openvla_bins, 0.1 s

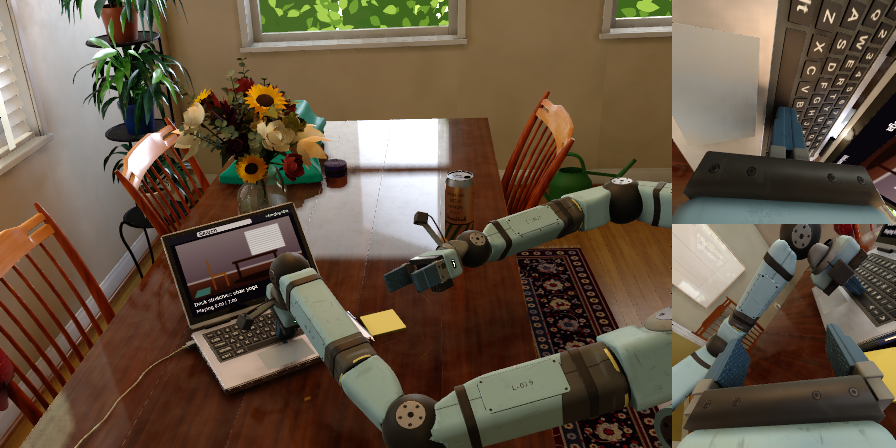R 135 111 1388, -83 35 -44, -44 9 90, 94. L -103 215 1457, -10 72 69, -46 -65 61, 0. Camera 1606, -6 -90 -43

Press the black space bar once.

128 128 128 128 128 128 255 128 122 125 128 128 128 1
